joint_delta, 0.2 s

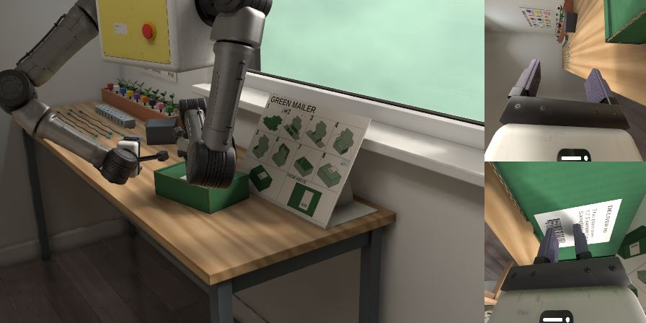R joints -19 2 -58 117 -17 -103 143, 125 43 872, 3 0 -100, 100 0 3, 28. L joints -56 14 -44 107 65 92 25, 14 182 926, 76 64 -11, -14 0 -99, 77. Torso joints 497. Base. Camera -933 -1156 1421, 68 66 -31, 69 -73 -3

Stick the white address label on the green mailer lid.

R499502503487501515502500 L501498501498501501500517 B500500500
